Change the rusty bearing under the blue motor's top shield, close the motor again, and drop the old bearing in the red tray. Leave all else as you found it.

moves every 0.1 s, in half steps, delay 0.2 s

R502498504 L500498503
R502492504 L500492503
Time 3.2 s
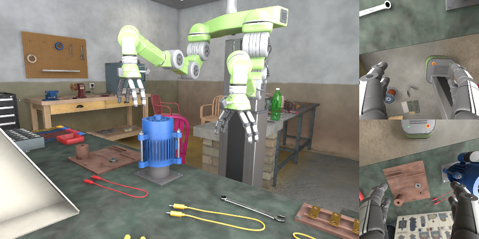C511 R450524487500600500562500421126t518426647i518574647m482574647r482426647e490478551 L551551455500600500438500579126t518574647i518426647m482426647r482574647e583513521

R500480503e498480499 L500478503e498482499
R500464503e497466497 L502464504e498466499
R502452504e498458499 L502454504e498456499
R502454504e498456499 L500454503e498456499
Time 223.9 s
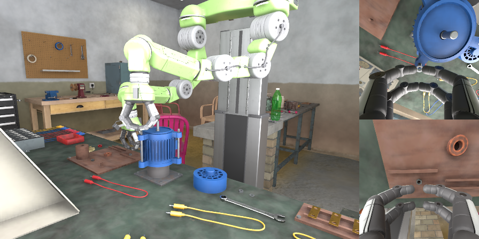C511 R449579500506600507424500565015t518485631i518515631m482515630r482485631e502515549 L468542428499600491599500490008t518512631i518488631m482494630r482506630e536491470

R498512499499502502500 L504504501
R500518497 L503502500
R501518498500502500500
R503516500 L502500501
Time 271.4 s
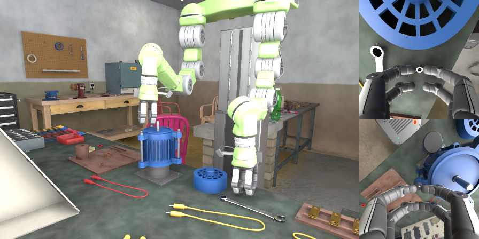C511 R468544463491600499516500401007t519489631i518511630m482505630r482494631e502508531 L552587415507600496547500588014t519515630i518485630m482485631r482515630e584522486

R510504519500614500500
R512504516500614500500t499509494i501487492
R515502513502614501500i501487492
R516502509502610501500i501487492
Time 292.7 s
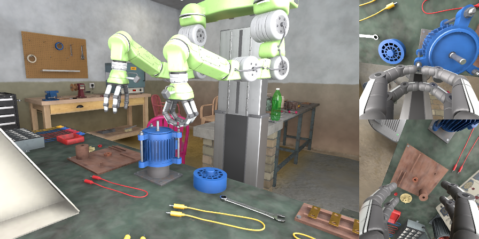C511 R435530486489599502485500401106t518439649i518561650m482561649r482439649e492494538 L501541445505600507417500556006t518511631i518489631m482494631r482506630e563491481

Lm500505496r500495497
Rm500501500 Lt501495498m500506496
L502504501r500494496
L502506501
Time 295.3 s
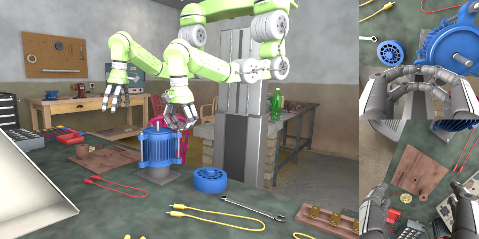C511 R435530487489599502485500401126t519428647i518572647m482573647r482428647e492494538 L501544445505600507420500561006t519510631i518488631m482494631r482506630e563493481

R428506543500494503500t500506500i500490500m500489500r500511500 L508502488501612498500r500488493
R418508551500492503500t500505500i500489500m500489500r500511500 L506502487501614498500e496510499
R416514554500492503500t500505500i500489500m500488500r500512500 L502502486500614500500
R416520554500492503500t500506500i500489500m500489500r500511500 L499502486500614500500
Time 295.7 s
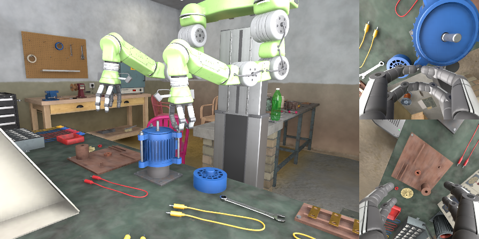C511 R423531493489599501488500401101t519441647i518558647m482558647r482443647e487494539 L503544443508600502475500597006t518510631i518488631m482495631r482505630e562496481

R418528551500492503500t500508500i500489500m500489500r500511500e475502505 L496502486500614500500e496520499
R418536548500492503500t500508500i500489500m500488500r500512500e454502510 L493502486498614499500e498506499
R424546545500492503500t500509500i500488500m500488500r500512500 L489502488498614499500
R431556543500490503500t500509500i500488500m500488500r500512500 L488502490500614500500
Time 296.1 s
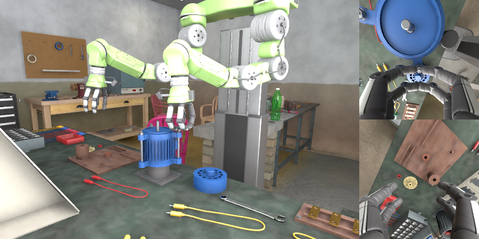C511 R405535505488599501494500400082t519448647i518545647m482545647r482456647e477494541 L502544440507600496556500583006t518511631i518489631m482495631r482505630e562500481

R442570537500490503500t500509500i500488500m500488500r500512500 L487502494500614500500
R451582529500492503500t500510500i500489500m500493500r500506500 L485502495500614500500
R464592519500492503500t500512500i500494500m500495500r500506500 L484502500500614500500
R478596513499492504500t500512500i500495500m500496500r500504500 L485502502499612502500
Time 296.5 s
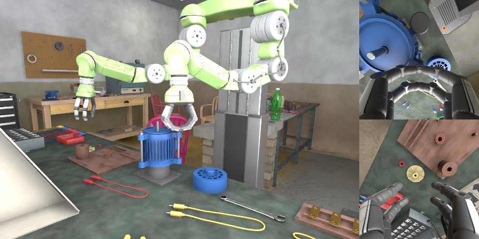C511 R389548514488599500501500400057t519459647i518532647m482531647r482469647e468496543 L499544438501600492599500512006t518512631i518489631m482495631r482505630e562503481

R489590506499494504500t500502499i500497499m500497499r500503499 L488502505500612503500
R497574500t500504499i500491498m500490498r500509498 L488502508502614501500
R501548498499498502500t500503500i500499500m500499500r500501500 L489502509500614500500
R503524497 L492502512499614502500
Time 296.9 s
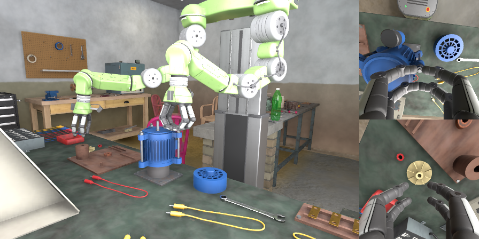C511 R383568518487599499507500400037t519472647i518525647m482525647r482475647e464502544 L496544439494600494575500434006t518512631i518489631m482495631r482505630e562508481

R503510500t500504501 L495502515499614502500e497500497
Rt500502500e500498500 L498502514500614500500e500488497
L501502514502614501500
L504502514502614501500
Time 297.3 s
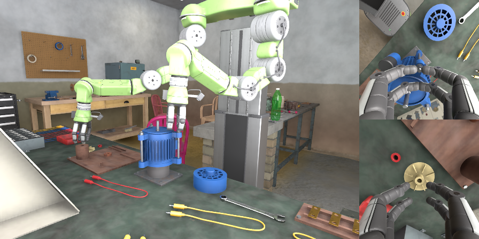C511 R383575518487599499508500400032t519475647i518523647m482523647r482477647e464503544 L495544442492600500499499400006t518511631i518489631m482495631r482505630e562509480

L507502514500614500500
L511502512500614500500
L512502510502614501500
L513502506502614501500i499515491
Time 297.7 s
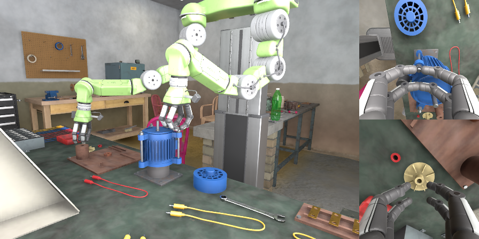C511 R383575518486599499507500400032t519476647i518523647m482524647r482476647e464503544 L496544445495600506425500434006t518510631i518488631m482495631r482505630e561508479

L516502503502614501500
L516502500500610500500
L511502499501588498500
L508502499501562498500
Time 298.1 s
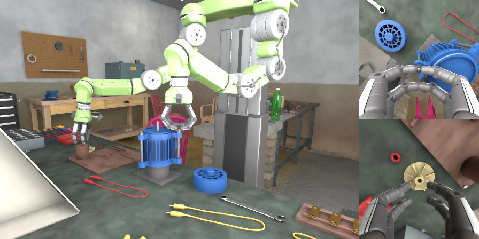C511 R383575518486599499507500400032t519476647i518523647m482524647r482476647e464503544 L499544446501600508401500513006t518510631i518488631m482495631r482505630e561506479

L506502500500534500500
hold
hold
R503500500 Lt501494497i499512494m500510494r500491495
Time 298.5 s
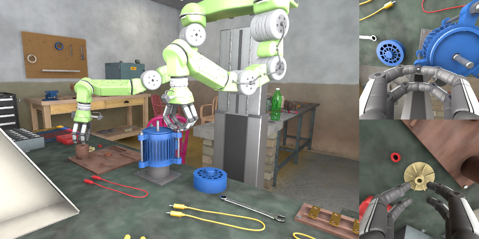C511 R383575518486599499507500400032t519476647i518523647m482524647r482476647e464503544 L501544445505600507418500558006t518510631i518488631m482495631r482505630e561504480

R503504500 L502502501502498501500t500498499i500504498m500504498r500497498
R503512500502502501500 L500502503502492501500t500501500i500499500m500499500r500501500
R501518498502504501500 L500502503501480498500t500502500r500501500
R501522498500502500500 L495502506501444498500t500503500i500498500m500498500r500501500
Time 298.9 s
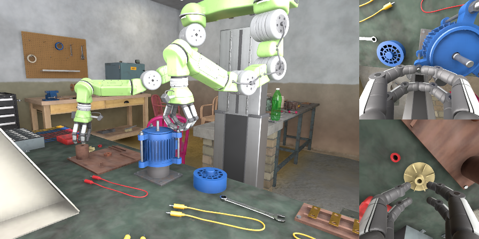C511 R383575518486599499507500400032t519476647i518523647m482524647r482476647e464504544 L501544445505600507419500558006t518510631i518488631m482495631r482506630e561504480

R502520501 L489500506500406500500t500503500i500497500m500498499r500502499
R503514503 L486498504500388500500t500505500i500495500m500494500r500506500
R504504501 L487498499500386500500t500503500i500495500m500493500r500507500
L490498496500386500500t500501500
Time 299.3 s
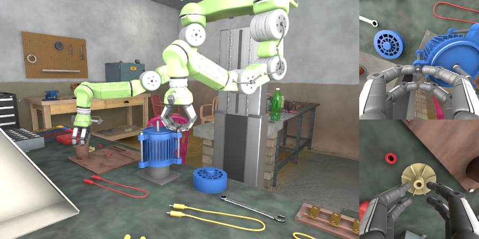C511 R383580518486599499506500400032t519476647i518523647m482524647r482476647e463504544 L499545446502600509402500521012t518513631i518485631m482492631r482508631e561503480

L490498494499384502500i500500499m500496500
L491498489499386502500i500503500
L492498488500386500500i500504500
L496498486500386500500
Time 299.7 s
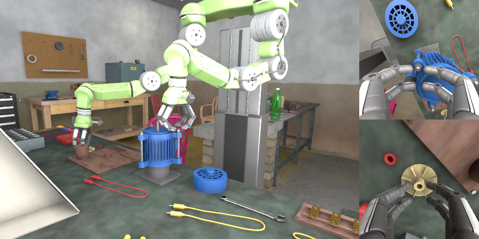C511 R383581518486599499506500400032t519476647i518523647m482524647r482476647e463504544 L496544445495600507421500439018t518515631i518481631m482486631r482514631e563500481

L500500484500386500500
L503498484500384500500
L507498485500384500500
L510500488499386502500
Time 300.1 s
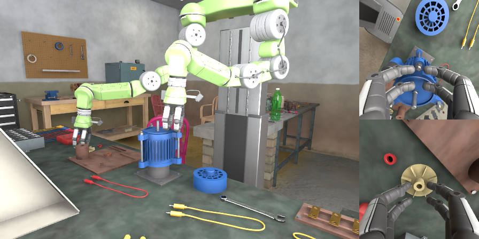C511 R383581518486599499506500400032t519476647i518523647m482524647r482476647e463504544 L494544442492600501495500400014t518515631i518484631m482485631r482515631e564497482

L513500488499386502500e499498502
L516498490500384500500e494502498
L518498492500384500500e493502496
L517498496500384500500e494496498
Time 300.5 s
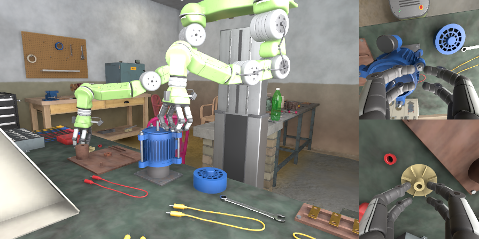C511 R383581518486599499506500400032t519476647i518523647m482524647r482476647e463505544 L495544439494600494573500432014t518515631i518485631m482485631r482515631e565495482

L518500500500386500500e494496498
L519498503500386500500e494498498
L519498506500384500500e495496496
Re497498497 L518498510500384500500e495490496
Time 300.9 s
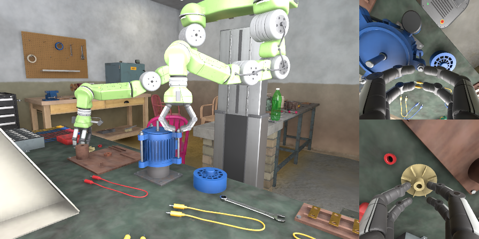C511 R383581518486599499506500400032t519476647i518523647m482524647r482476647e463505544 L499544437501600491599500512014t518515631i518485631m482485631r482515631e564495482

L515500513500384500500e495494496
L512500513500384500500e495498496
L508498515500384500500e495498496
Re497500497 L504498517500384500500e495494496
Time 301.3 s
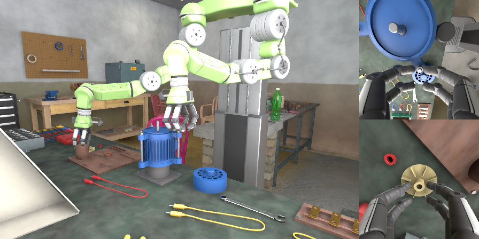C511 R383581518486599499506500400032t519476647i518523647m482524647r482476647e463505544 L502544440508600495555500583014t518515631i518485631m482485631r482515631e563494482

L501500517500384500500e497494497
Re498500499 L498498517500384500500e500494497
Re498502499 L497498516500390500500e501490498
Re498504499 L496500510500412500500e501488498
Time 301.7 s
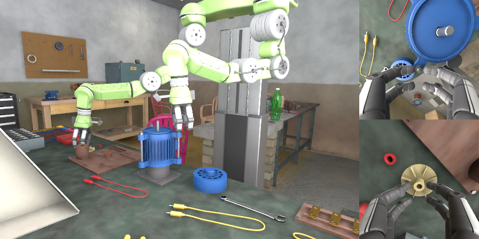C511 R383581518486599499506500400032t519476647i518523647m482524647r482476647e463505544 L503544443509600502472500596014t518515631i518485631m482485631r482515631e563493481

L498498506500438500500e498494499
L499498504500466500500
hold
hold
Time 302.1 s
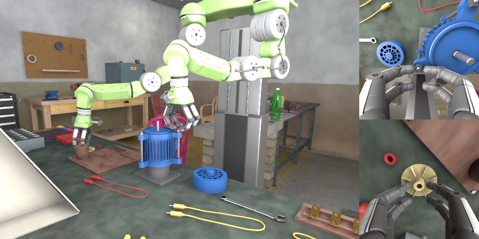C511 R383581518486599499506500400032t519476647i518523647m482524647r482476647e464506544 L501544446506600507418500558014t518515631i518485631m482485631r482515631e564491481

hold
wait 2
L504500498
hold
L504498498
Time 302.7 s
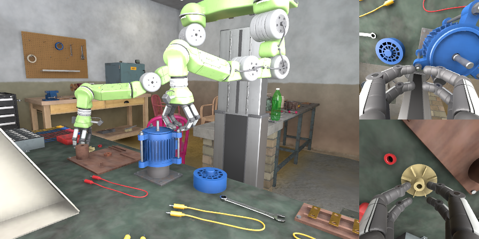C511 R383581518486599499506500400032t519476647i518523647m482524647r482476647e464506544 L501544446505600508416500554014t518515631i518485631m482485631r482515631e563491482

hold
hold
L504500501t500497500i500503500m500503500r500497500
Lt500495500i500505500m500505500r500495500
L504498501499502502500i500505500m500505500r500495500
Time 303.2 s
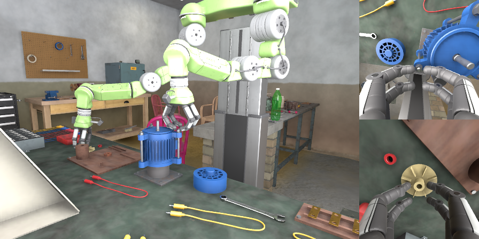C511 R383581518486599499506500400032t519476647i518523647m482524647r482476647e464506544 L501544446505600508416500554014t518515631i518485631m482485631r482515631e564491481

L503498500t500496500i500505500m500505500r500495500
L503500500500502500500t500502500i500501500m500505500r500495500
L503500500500506500500i500500499m500505500r500495500
L506500500500522500500t500500499i500502498m500501499r500499499
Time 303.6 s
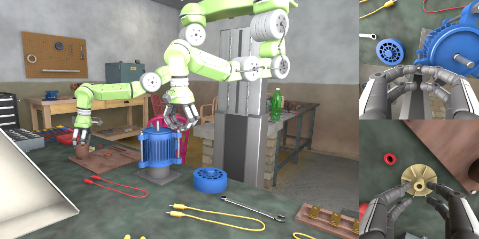C511 R383581518486599499506500400032t519476647i518523647m482524647r482476647e464506544 L501544446505600507416500555007t518511631i518488631m482490631r482510631e564491482

L508500497500544500500t500495498i500507497m500504497r500496497
L509500492500574500500i500507497
Re497498497 L510498488500598500500i500508497m500505497r500495497e491524495
Re497488497 L509500487500610500500t500495497i500509496m500505497e491532495
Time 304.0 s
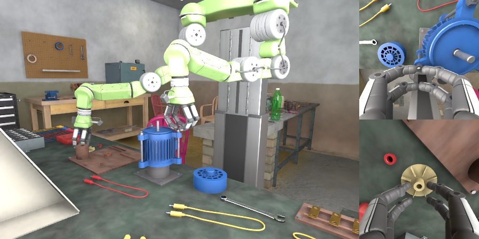C511 R383581518486599499506500400032t519476647i518523647m482524647r482476647e464506544 L502544445506600506427500568007t518512630i518488631m482493630r482507630e564492482

L506500484500612500500t500494497i500510495m500506497r500494497e494522498
L503500484501612498500t500493496i500511494m500507496r500493496
L500500484500612500500
L496500486500614500500t501492495i500512493m500508495r500492495e498518499
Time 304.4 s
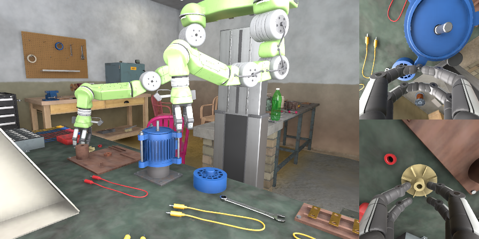C511 R383581518486599499506500400032t519476647i518523647m482524647r482476647e463505544 L503544442508600501486500599006t518511631i518489631m482494630r482506629e563497481

Re498496499 L493500486500612500500e494522498
L491500489500612500500t500491494i500514492m500510494r500491494
L488500492500612500500
R503498500 L487500494500614500500t500490494i500515491m500511493r500489493
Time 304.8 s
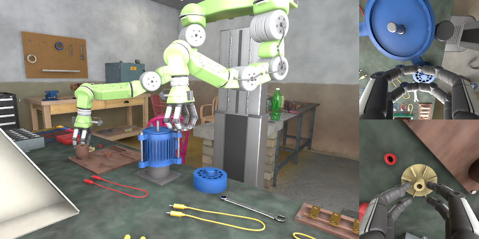C511 R383581518486599499506500400032t519476647i518523647m482524647r482476647e463505544 L502544439506600494573500568006t519511631i518489631m482494629r482506629e562501481

L487500497500614500500
L486500501500612500500t500489493i500516490m500513492r500488492
L486500504500612500500t500488493i500517489m500513492r500488492
L488502508500612500500t500488492i500518488m500514491r500487491
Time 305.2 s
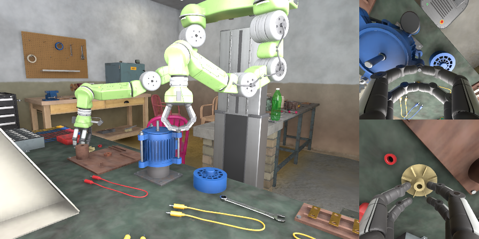C511 R383581518486599499506500400032t519476647i518523647m482524647r482476647e463504544 L499544438499600492600500490006t519511631i518489631m482494629r482505629e562507481

L489500509500612503500
L492500512502614501500t500487491i500520487m500515490r500485490e500504497
L495500515500614500500e500494497
Re498496499 L498500514500612500500e503490500
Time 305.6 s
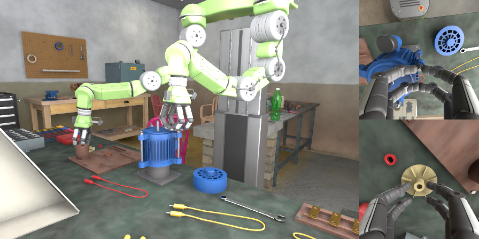C511 R383581518486599499506500400032t519476647i518523647m482524647r482476647e463504544 L495544439493600495559500419006t519511631i518489631m482494629r482505629e561510480

L502500515502612501500
L505500515502614501500
L509500514500614500500
L511500512500612500500
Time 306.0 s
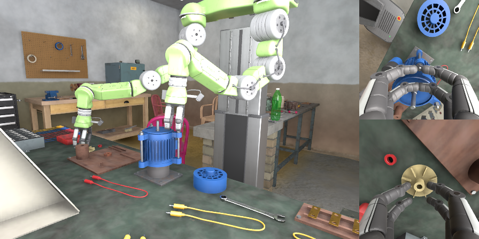C511 R383581518486599499506500400032t519476647i518523647m482524647r482476647e463504544 L495544443492600502478500402006t519511631i518489631m482494629r482505629e561509480

L513500509500612500500
L516500506502614501500
L517500504502614501500
L518502500500614500500
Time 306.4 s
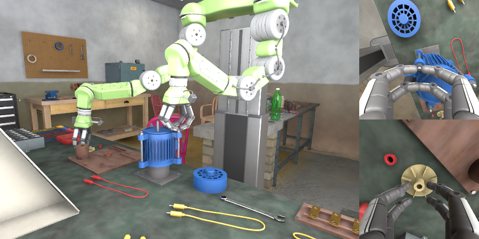C511 R383581518486599499506500400032t519476647i518523647m482524647r482476647e463504544 L497544446496600507412500452006t519511631i518489631m482494629r482505629e561509479

L517502499500610500500
L514500496500586500500
L508500497501560498500
L505500497501532498500
